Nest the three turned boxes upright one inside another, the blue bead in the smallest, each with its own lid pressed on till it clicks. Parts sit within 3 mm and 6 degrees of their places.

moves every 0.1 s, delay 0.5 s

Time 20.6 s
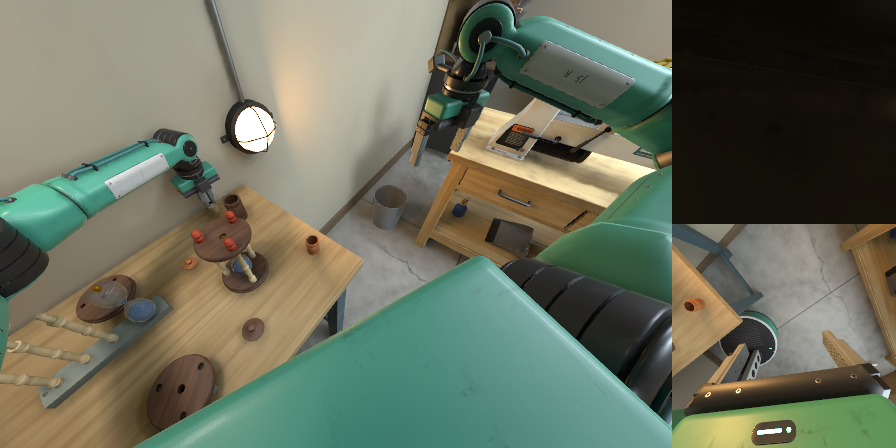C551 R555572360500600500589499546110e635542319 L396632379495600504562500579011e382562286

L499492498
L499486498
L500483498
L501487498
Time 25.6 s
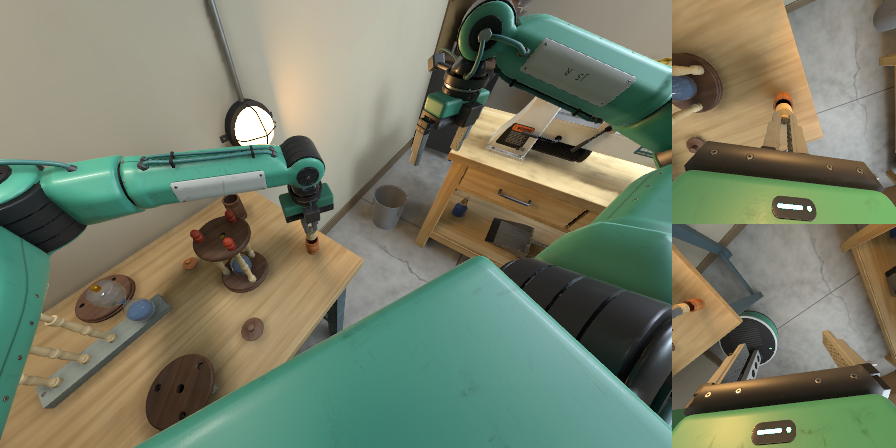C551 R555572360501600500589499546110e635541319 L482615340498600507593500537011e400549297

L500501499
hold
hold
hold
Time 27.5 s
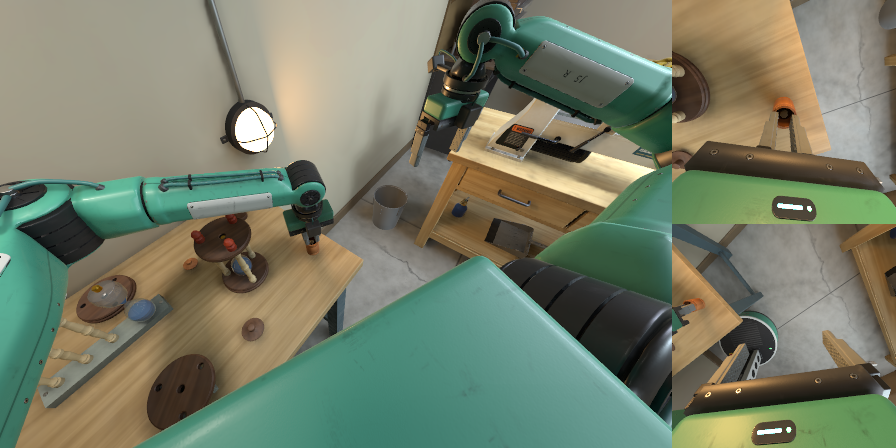C551 R555572360500600500589499546110e635542319 L482627340498600506593500537018e400557298

L492483508500500500512
L483481515
L473482522e490490495
L463484525e486491493
L456485525499500499500e483494491
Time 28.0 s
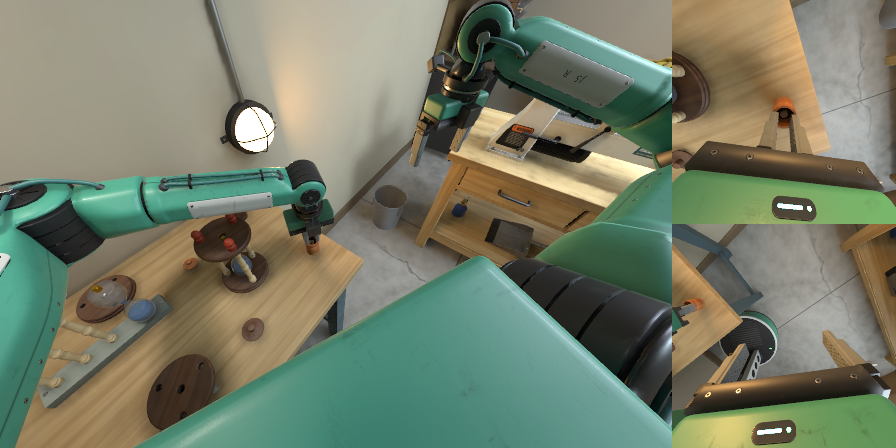C551 R555572360501600500589499546110e635542319 L482627340498600506593500537018e400557297

L451486520e479494488
Re500498500 L449488515
L447488509500500500500
L447490504499500500500
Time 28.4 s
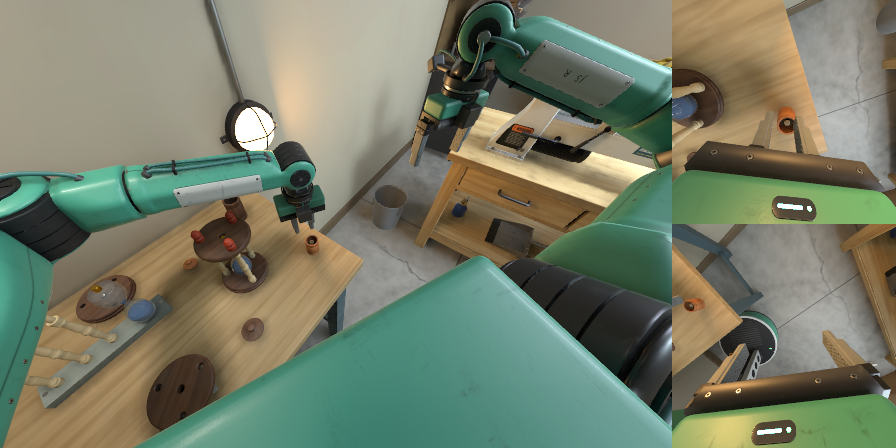C551 R555572360500600500589499546110e635542319 L475620346498600506593500537030e397553296

L446492498
L446491493499500500500
L447493486
L449495481499500500500
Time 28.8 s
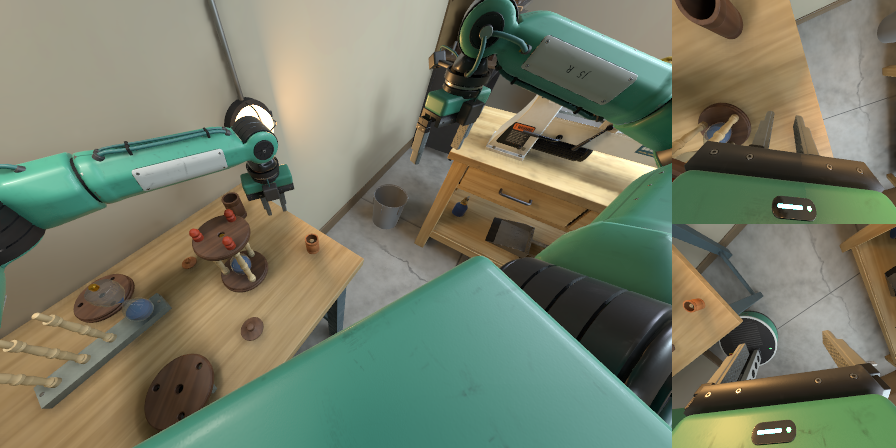C551 R555571360501600500589499546110e635541319 L455613355499600505593499537030e388549290

L451498475e470499467
L454501470499499500500e471498465
L459507465e472503463
L463513463499500500500e474506462
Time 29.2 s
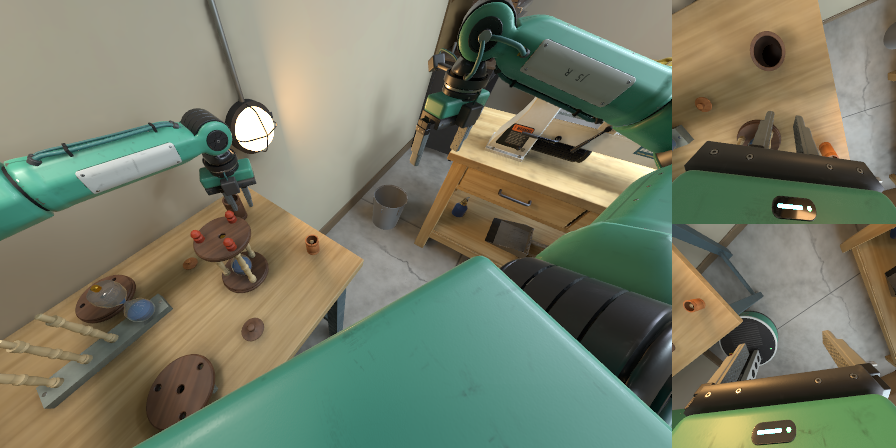C551 R555572360500600500589499546110e635541318 L433610356499600503593500537030e375549281

L470523462
L478530465498500499500
L487533474
L493531484
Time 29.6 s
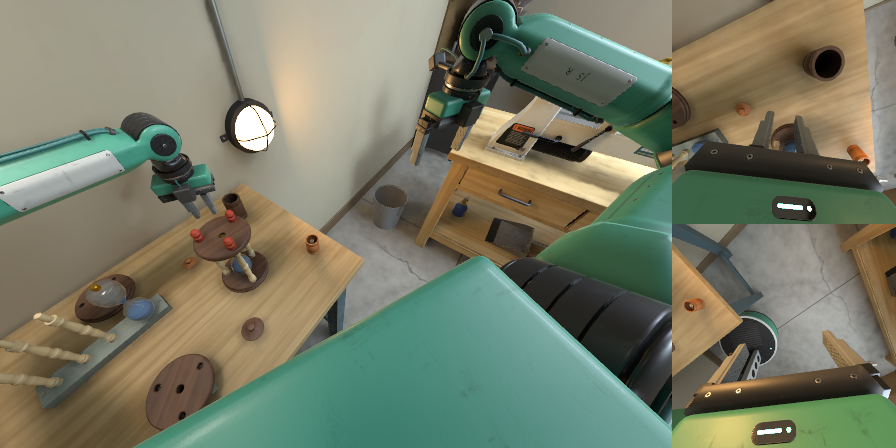C551 R555571360500600500589499546110e635541319 L412609346499600502593500537030e362548267

L498522492
L499513497
L500506499
hold
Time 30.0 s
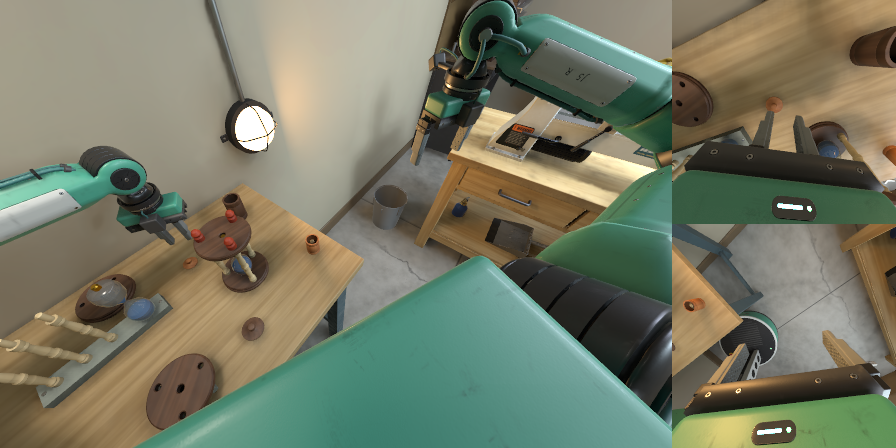C551 R556572361500600500589499546110e636542319 L399618331500600501593500537030e352552251

hold
hold
hold
hold
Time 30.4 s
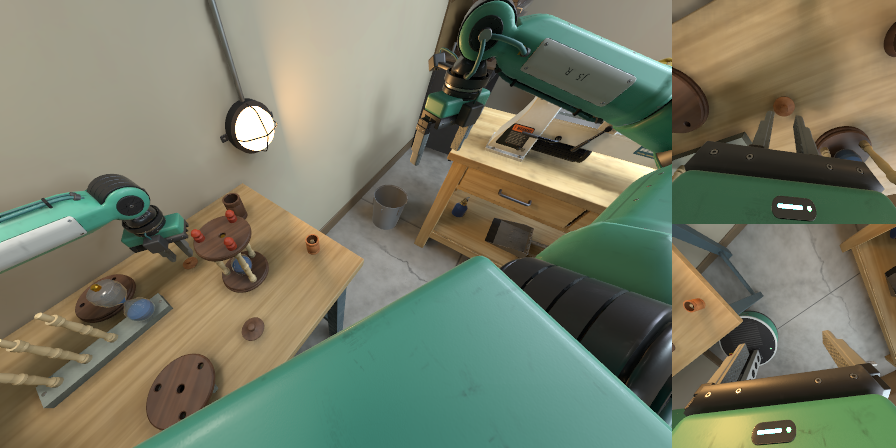C551 R556572361501600500589499546110e636541319 L397628327500600500593500537030e351557248

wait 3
L499504499
L499509500
L499512500
L499512500e502502504
L500509500e502501504
L500505500
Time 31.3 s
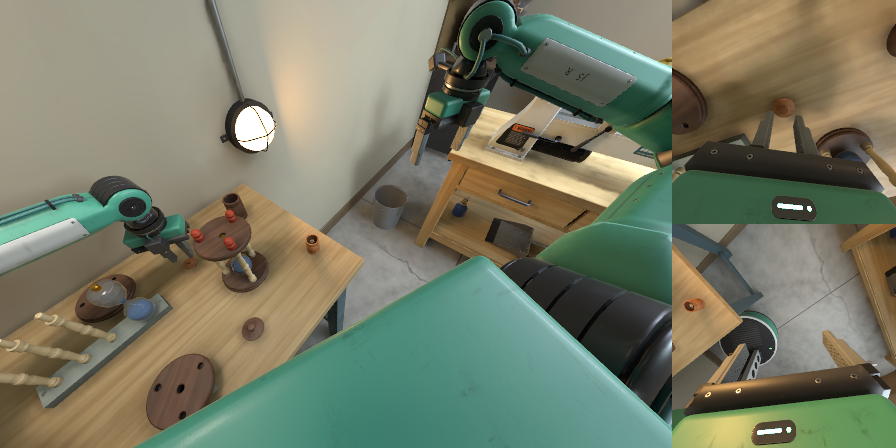C551 R556572361501600500589499546110e636541319 L397629327500600500593500537030e351558248

L500502499
hold
L500499499500500500470
hold
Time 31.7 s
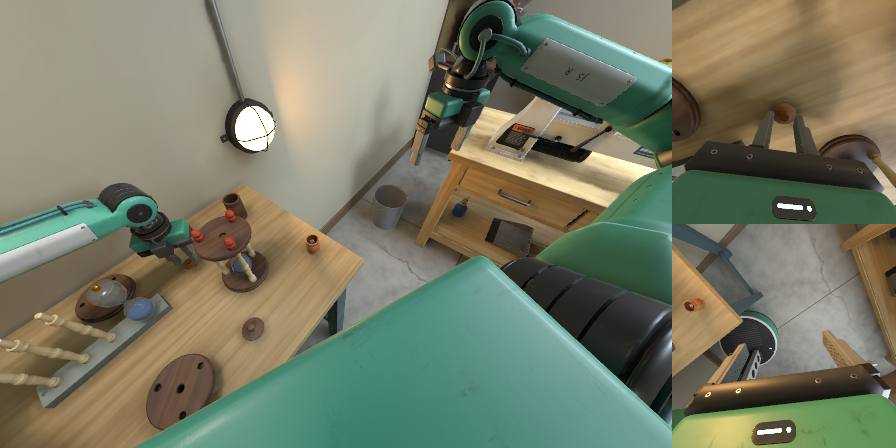C551 R556572361501600500589499546110e636541319 L397635327500600500593500537030e351559249

hold
hold
hold
hold
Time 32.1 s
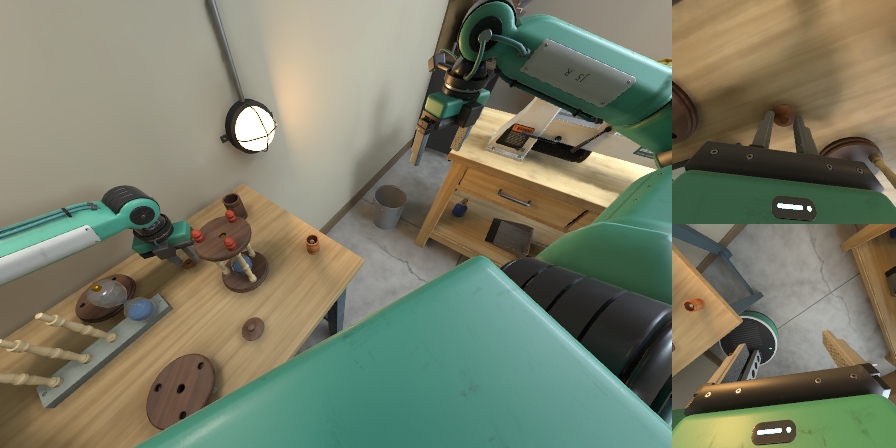C551 R556572361501600500589499546110e636542319 L397636328500600500593500537027e352560249

L500490499
L500480500
L502468502
L504460506
L508455512
L512454519e511477520
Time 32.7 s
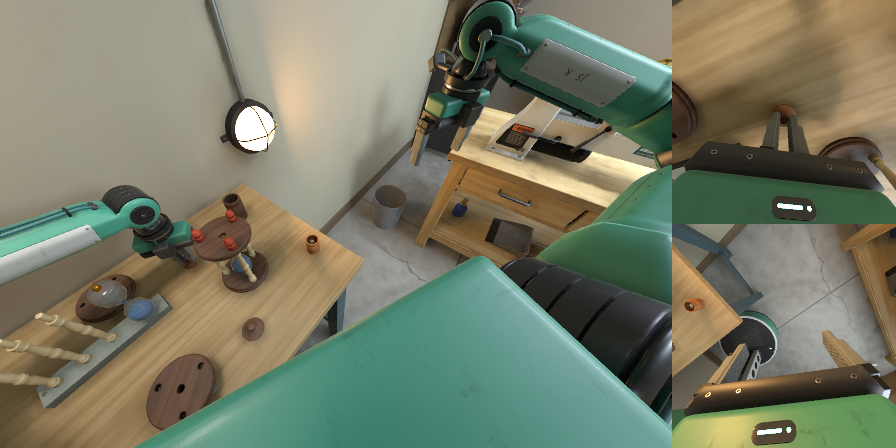C551 R556572361501600500589499546110e636542319 L397635328500600500593500537013e352560249

L518458525
L524464530
L530472532
L534480533
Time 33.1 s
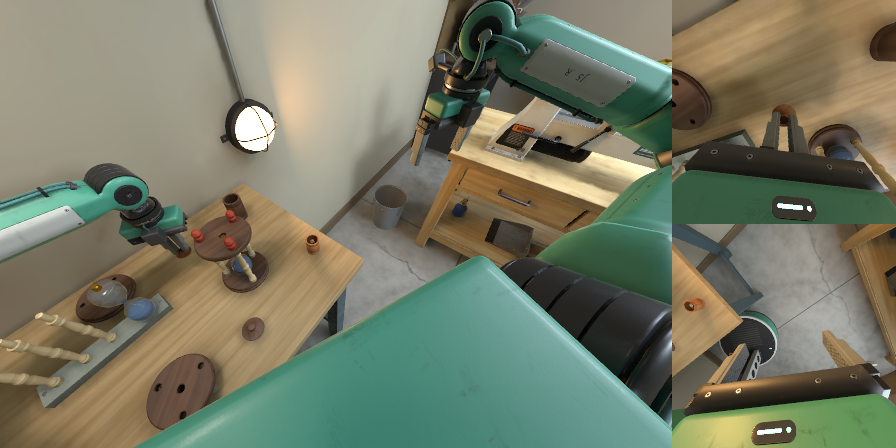C551 R556572361501600500589499546110e636542319 L398621330500600500593500537013e352555250

L539489531
L543496527e533498537
L547503520e532498532
L550507514
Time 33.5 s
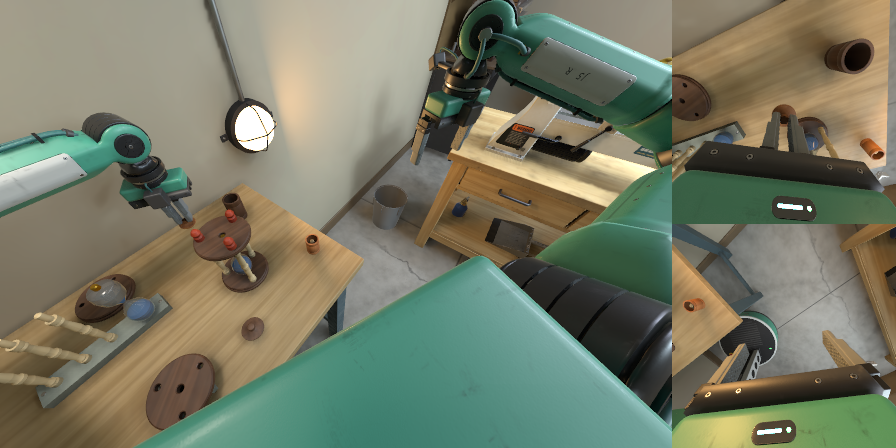C551 R555571361501600500589499546110e635541319 L407604342500600500593500537013e358546260

L551511506
L551512500
L550513492
L549512487e523504516
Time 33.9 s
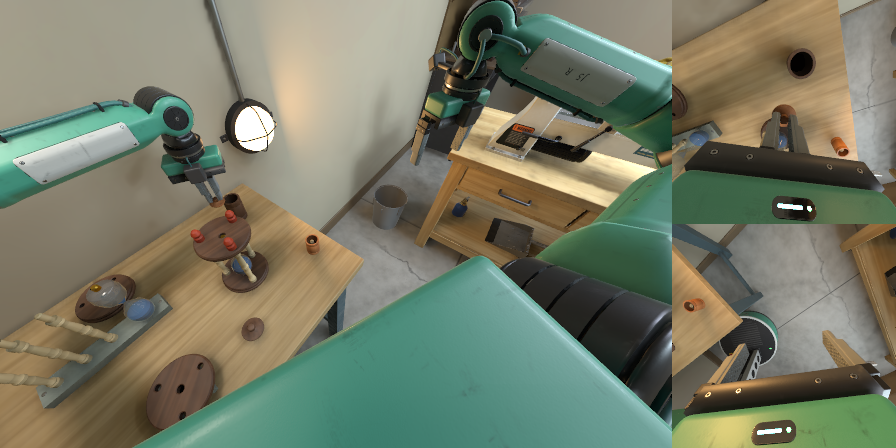C551 R555572360501600500589499546110e635542318 L424601355500600499593500537013e371545276

L548512482e523503515
L548511479e521506513
L546511475e522506513
L544510473
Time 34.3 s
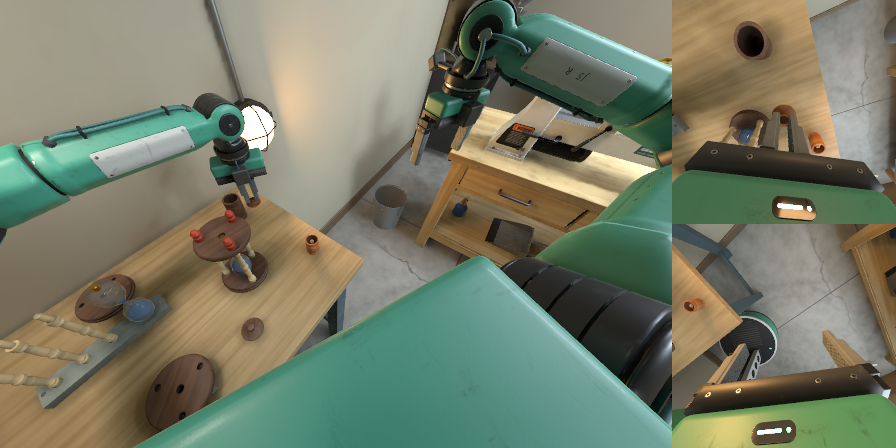C551 R555572360501600500589499546110e635541319 L446606357500600500593500537013e383546287

L536510475
L527509479
L516509486
L508508492
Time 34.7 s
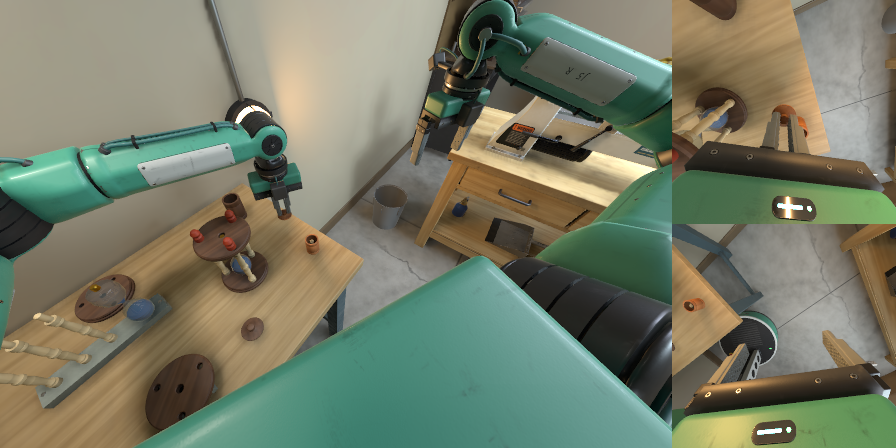C551 R555572360501600500589499546110e635541319 L467611350500600500593500537013e392548293

hold
hold
hold
hold
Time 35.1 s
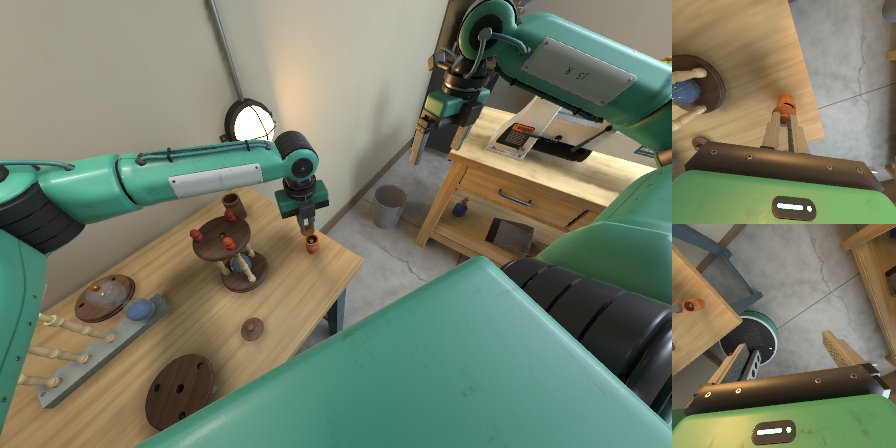C551 R555571360501600500589499546110e635541319 L481616340500600500593500537013e399550297

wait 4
L499504500
L499508500
L500510500
L500508500
L499507499
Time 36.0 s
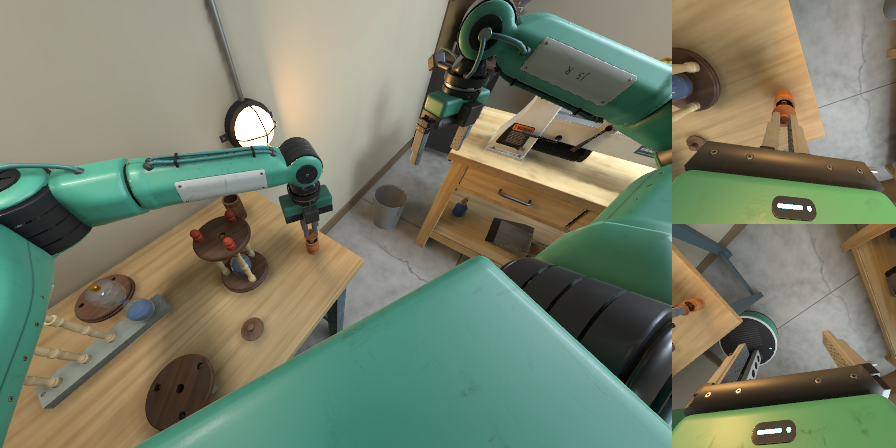C551 R555571360501600500589499546110e635541319 L482617339500600500593500537013e400551297

L499505498
L499503498
L500502499
hold
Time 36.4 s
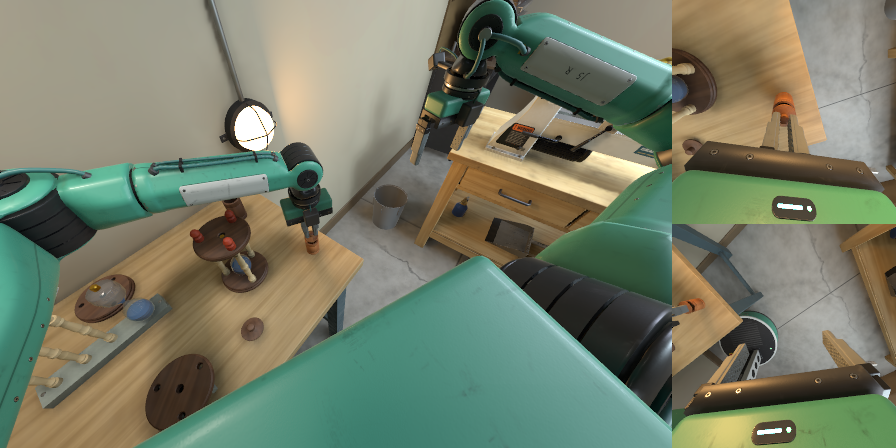C551 R555571360501600500589499546110e635541319 L482621340500600500593500537013e400553297

hold
hold
L499503499
L499506499
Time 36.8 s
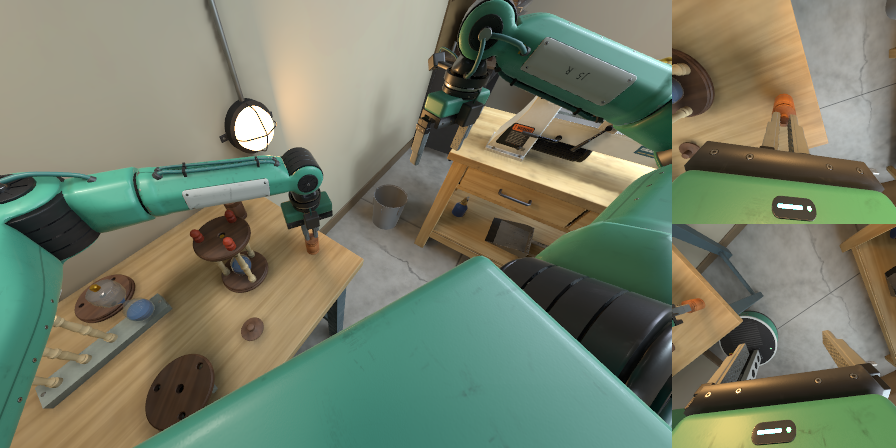C551 R555571360501600500589499546110e635541319 L482623340500600500593500537013e400554297

L499508498e502501501
L499511499e502502501
Re500501501 L500509499e502505501
L500505498
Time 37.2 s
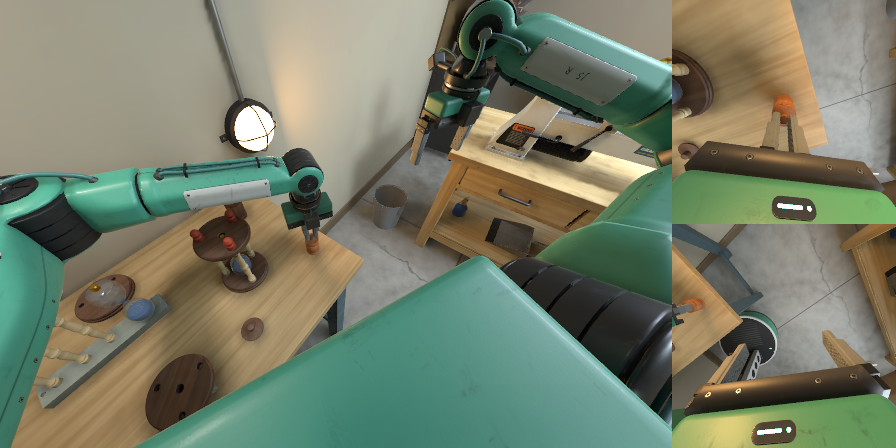C551 R555571360501600500589499546110e635541319 L482623340500600500593500537013e401555298

L500497498
L499490498
L499484499
L500483499
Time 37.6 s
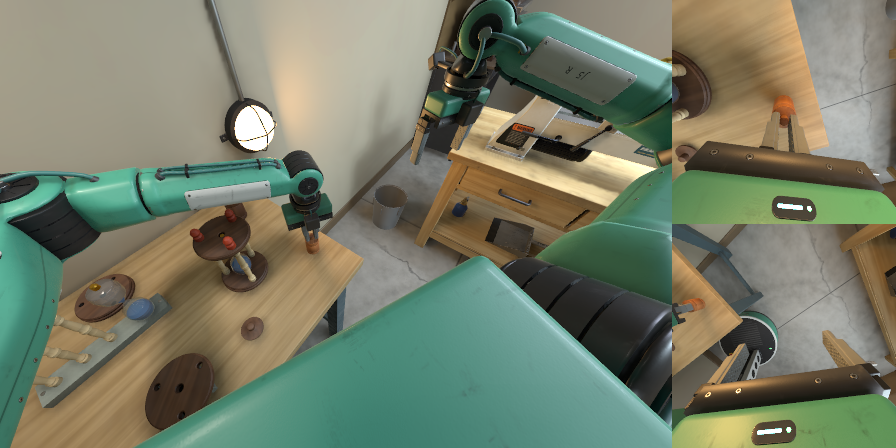C551 R555571361501600500589499546110e635541319 L482625341500600500593500537013e401554298

L500487498
L500492498
L499495499
hold
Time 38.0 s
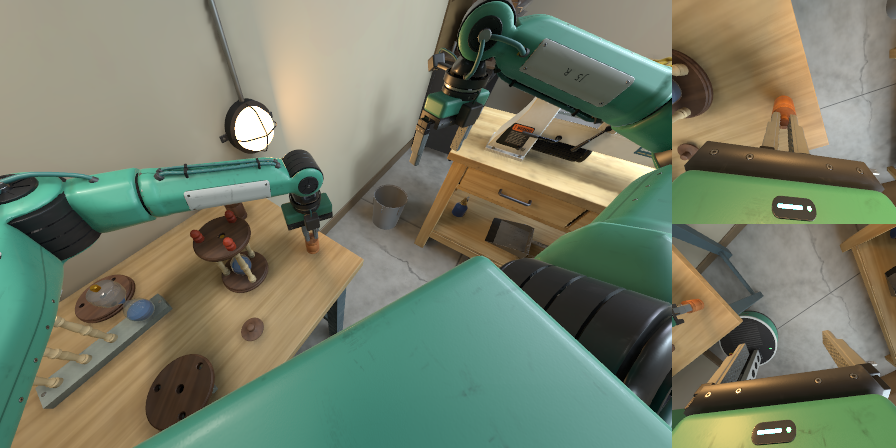C551 R555572360501600500589499546110e635542319 L482623340500600500593500537013e401554297

hold
hold
hold
L497491500
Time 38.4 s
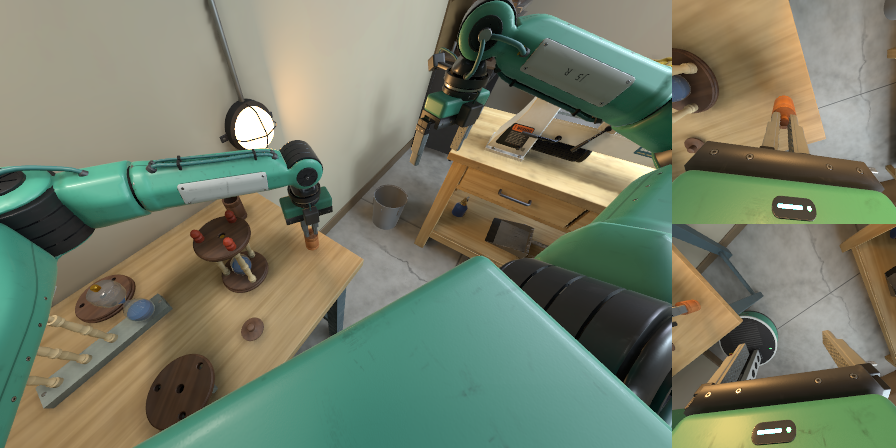C551 R555572360500600500589499546110e635542319 L482619340500600500593500537013e400552297

L492482503
L482477508
L472477512
L463477517e481487489
L458478520
L456481521
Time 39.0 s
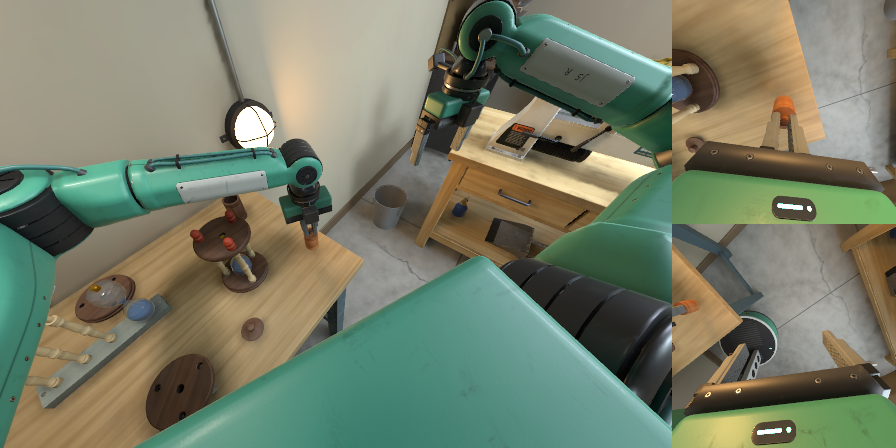C551 R555572360500600500589499546110e635542319 L482617340500600500593500537013e400551297

L456483521
L455484521
L454485522
L454486522e491495493
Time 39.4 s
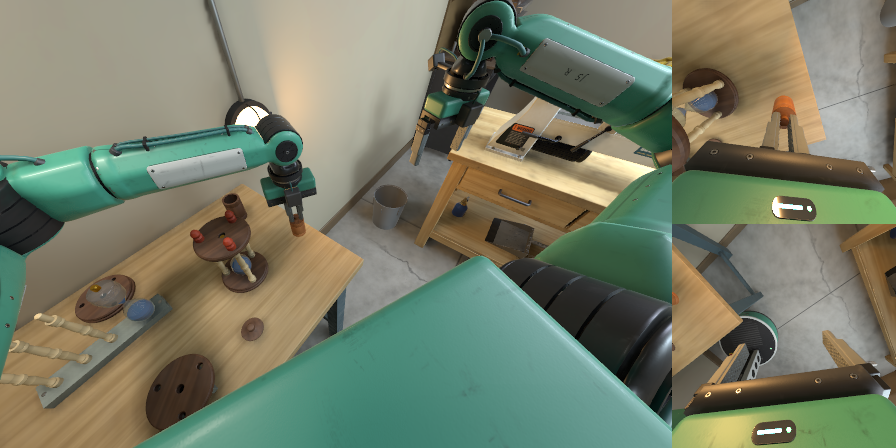C551 R555572360500600500589499546110e635542319 L471608346500600500593500537013e394546294

L454487522e494494495
L454489522e496495496
L455493522
L461498519
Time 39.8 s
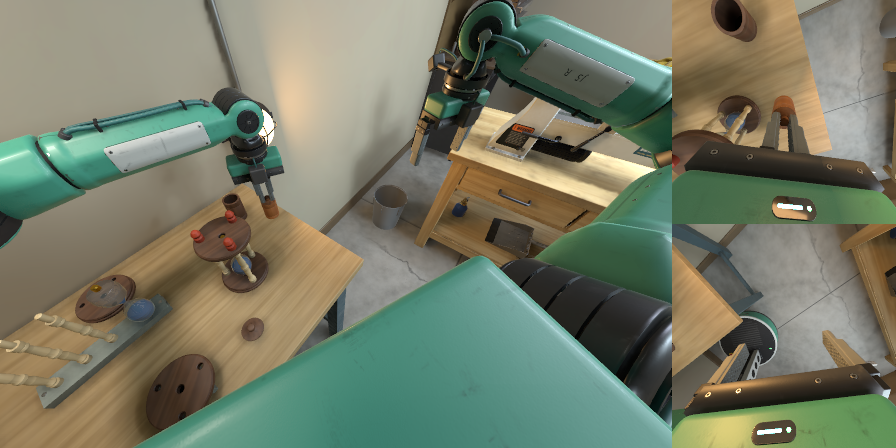C551 R555572360500600500589499546110e635542319 L452601355500600500593500537013e387544289

L469503514
L481506507
L491507502
L497504500
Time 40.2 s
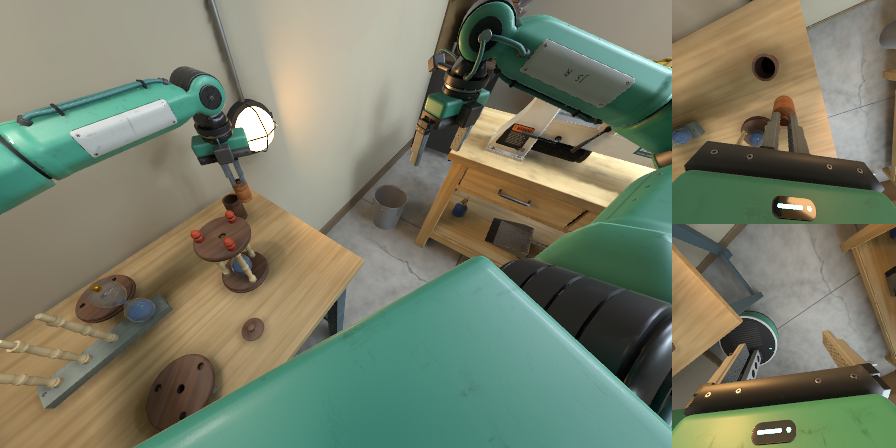C551 R555572360500600500589499546110e635542319 L433596365501600500593500537013e383542286

hold
hold
hold
hold
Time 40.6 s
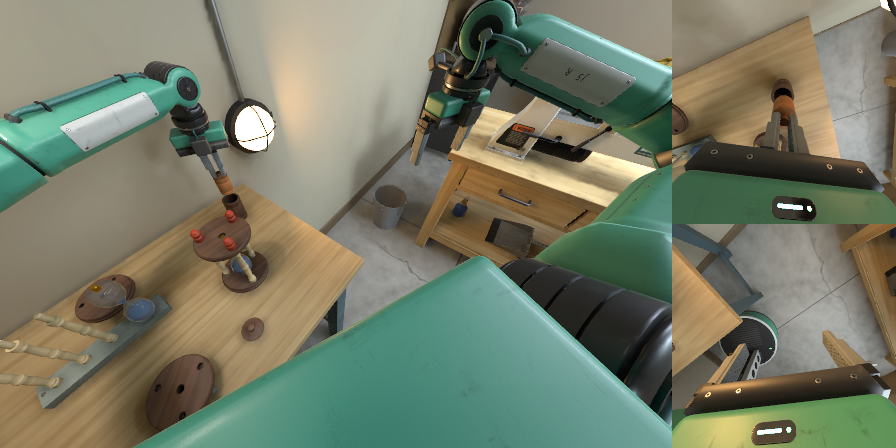C551 R555572360501600500589499546110e635542319 L420597372501600500593500537013e383543286

L500499498
hold
L500499498
hold
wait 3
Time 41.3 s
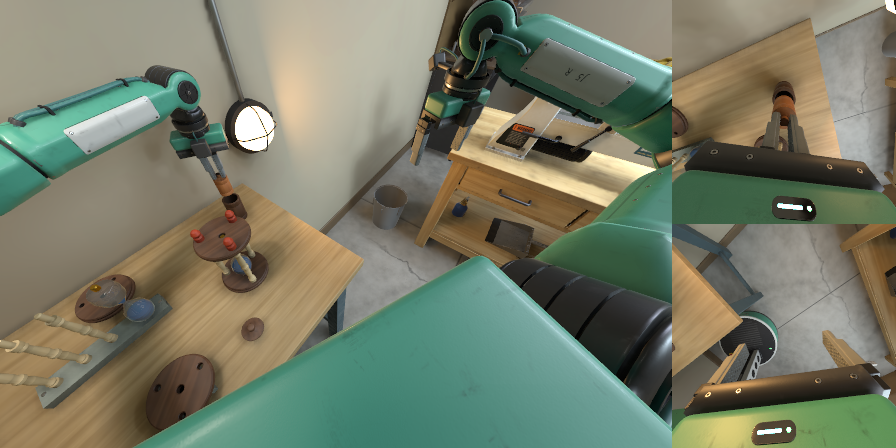C551 R555572360500600500589499546110e635542319 L419598372500600500593500537013e383544286

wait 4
L500505498
L499511498
L499514499
L500512499
L500508499
L499505498
L499503498
L500503498
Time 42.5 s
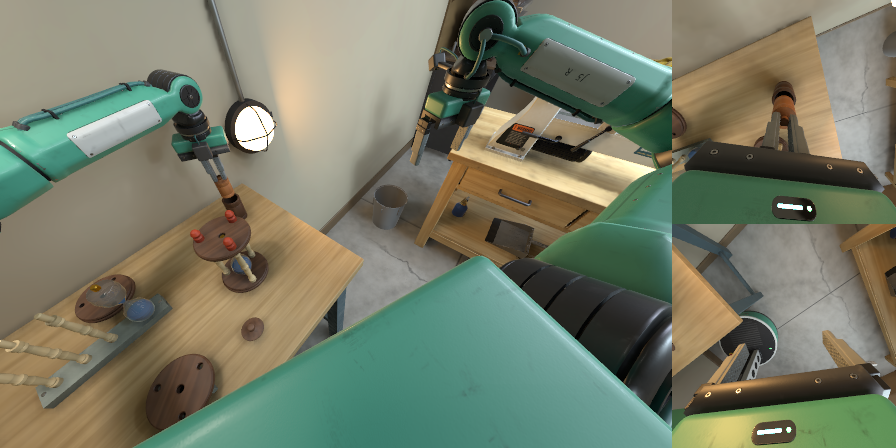C551 R555572360500600500589499546110e635542319 L419600372500600500593500537013e382546286

hold
hold
hold
L499507499
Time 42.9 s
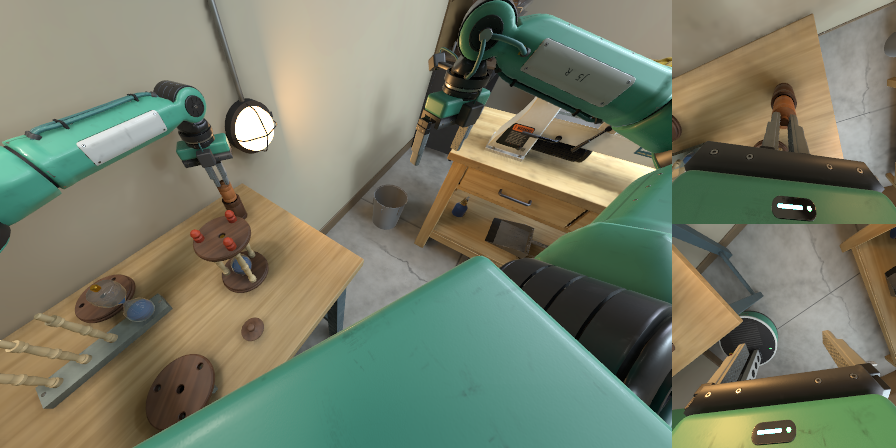C551 R555572360501600500589499546110e635542319 L419605372500600500593500537013e382548286

L499516499e503506503
L500522499
L500520499
L500515498
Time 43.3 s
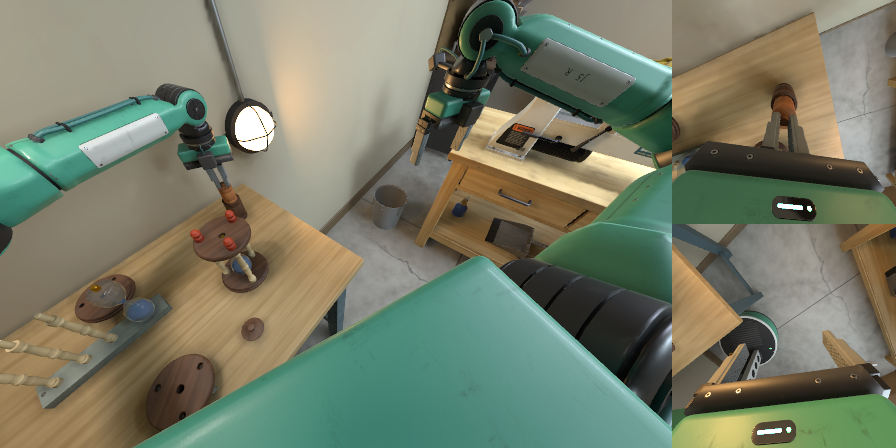C551 R555572360500600500589499546110e635542319 L419606372500600500593500537013e382548286

L499509498
L499503498
hold
hold
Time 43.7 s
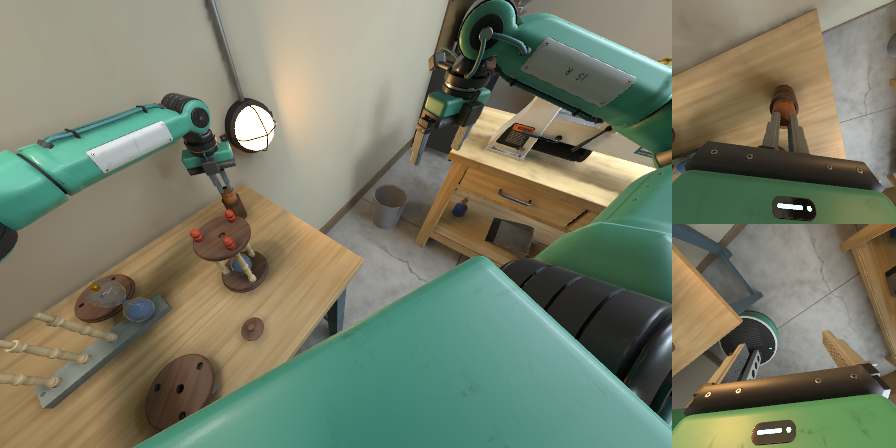C551 R555571360501600500589499546110e635542319 L419611372500600500593500537013e382550287

hold
hold
hold
hold
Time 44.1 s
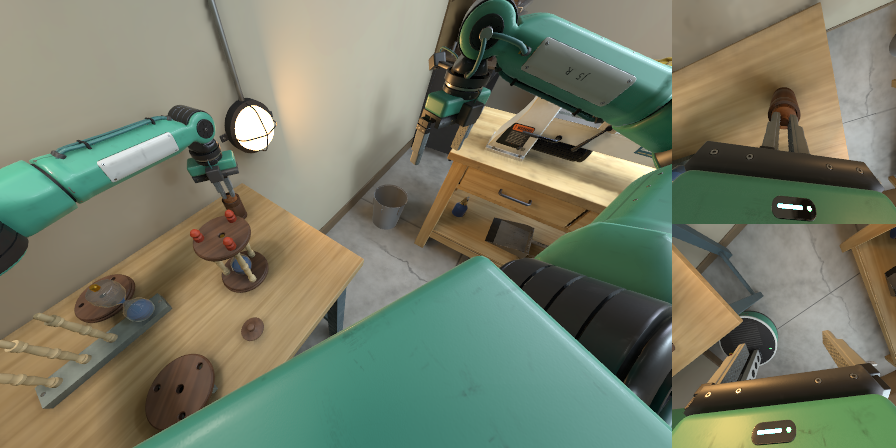C551 R555571360501600500589499546110e635542319 L419616372500600500593500537013e382553287

hold
L500500498
L500501498
L500504498
L500507498
L500509498
L500507498
L500504499
L500501499
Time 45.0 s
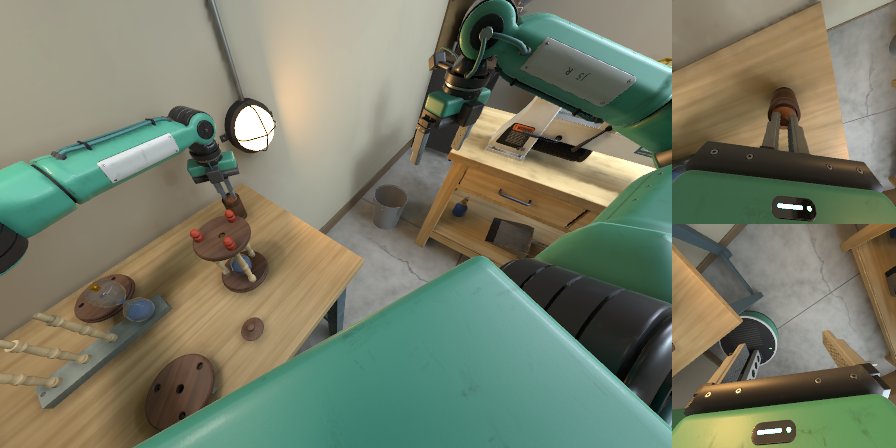C551 R555571360500600500589499546110e635542319 L419617372500600500593500537013e382553287

hold
hold
L499499498500500500510
L499499498500500500504
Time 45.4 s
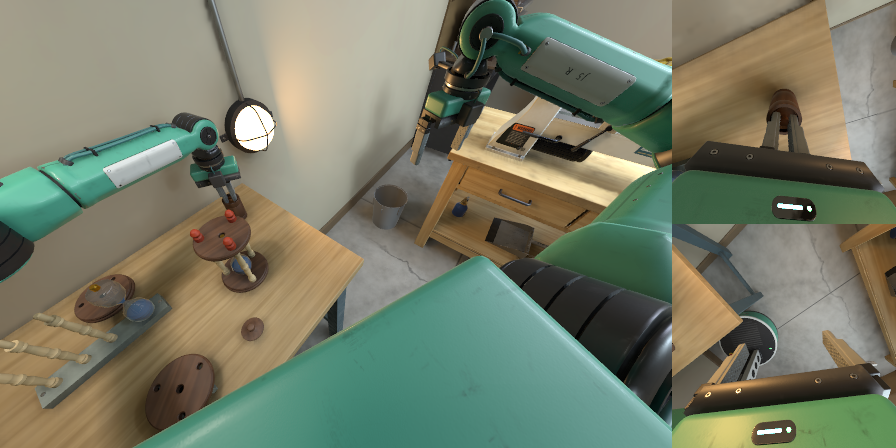C551 R555571360501600500589499546110e635542319 L419620372500600500593500537013e382555287

L499499499500500500494
hold
hold
L500499498
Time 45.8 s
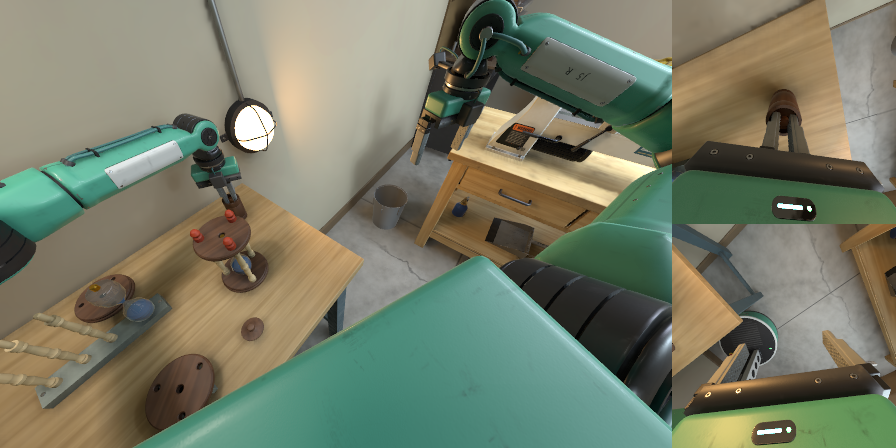C551 R555571360501600500589499546110e635542319 L419621372500600500593500537013e382556287

hold
hold
hold
hold
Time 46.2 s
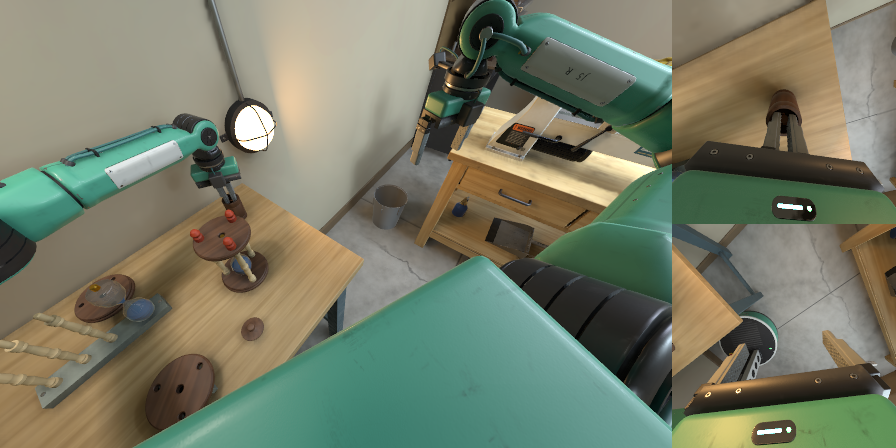C551 R555571360500600500589499546110e635542319 L419621372500600500593500537010e382556287

L500495499
L500491499
L500488499
L500486498
L499482498
L500477497500500500520e501486500
Re500496500 L501469494
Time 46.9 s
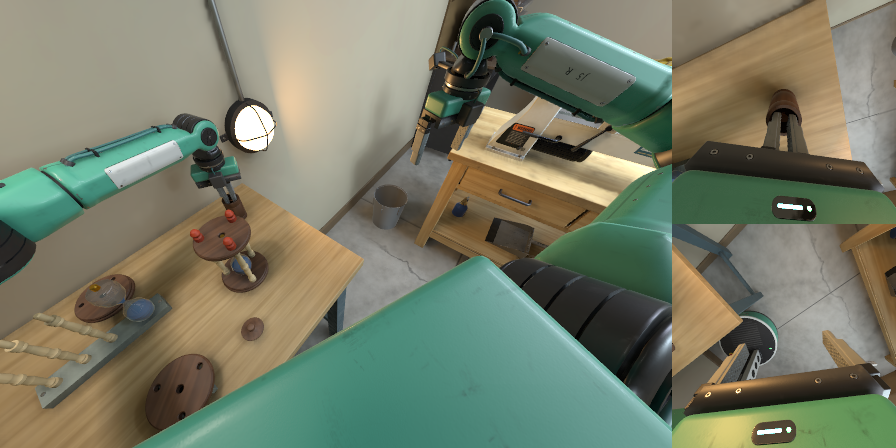C551 R555571360501600500589499546110e635542319 L419620372500600500593500537010e382555287

L503461489
L506457481
L509457473
L511461465
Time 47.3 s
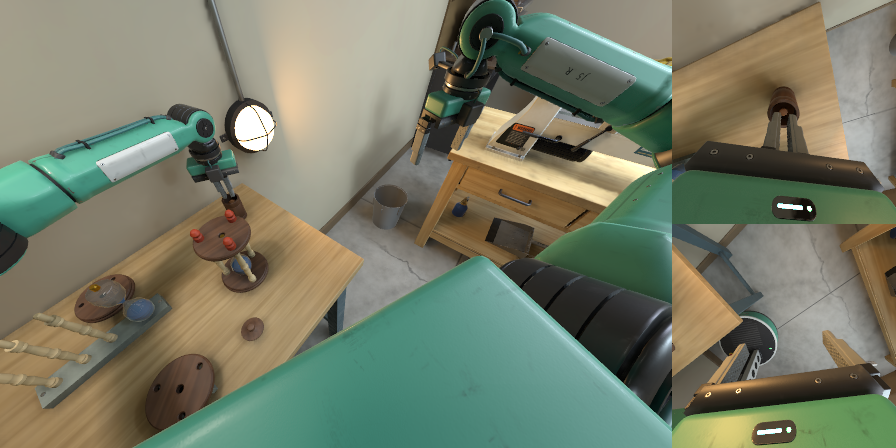C551 R555571360501600500589499546110e635542319 L419614372500600500593500537010e382553286

L514467460
L516474455500500500500e484484481
L516478452e485484481
L517483450
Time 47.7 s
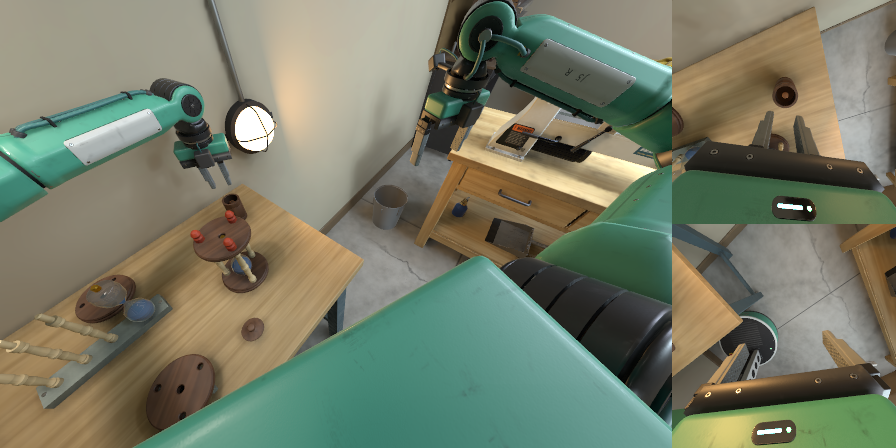C551 R555572360500600500589499546110e635542318 L421600368500600500593500537030e379544284

L517487450
L518491449
L518493449e489493484
L518496448e490493485
